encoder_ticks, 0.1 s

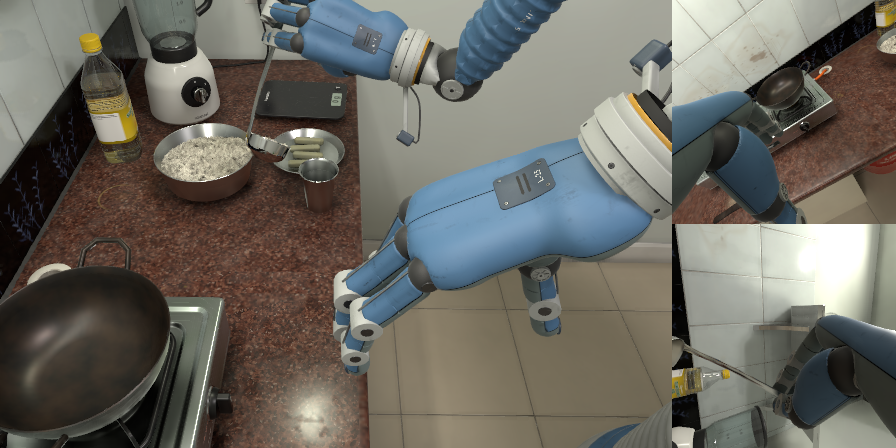R joints 118 -7 -16 94 -160 -73 137, 933 -472 332, 67 -71 -22, 66 44 61, 0, tips 26 60 197, 37 83 200, 7 84 198, -22 86 192. L joints 152 -11 11 106 -34 -10 49, 716 105 312, -1 0 -100, -100 0 1, 154, tips 27 17 196, 37 -167 198, 7 -168 200, -22 -169 194. Torso joints 326. Camera 829 437 749, 0 -73 -69, -100 -1 1
3386,1966,1871,3114,232,1219,3610,0,26,60,197,37,83,200,7,84,198,-22,86,192,3775,1919,2176,3255,1657,1936,2604,154,27,17,196,37,-167,198,7,-168,200,-22,-169,194,326

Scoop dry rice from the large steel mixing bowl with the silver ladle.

3406,1951,1884,3204,231,1142,3639,0,27,81,190,36,69,194,7,77,195,-22,85,192,3776,1916,2174,3256,1658,1939,2606,154,27,17,196,37,-167,198,7,-168,200,-22,-169,194,326
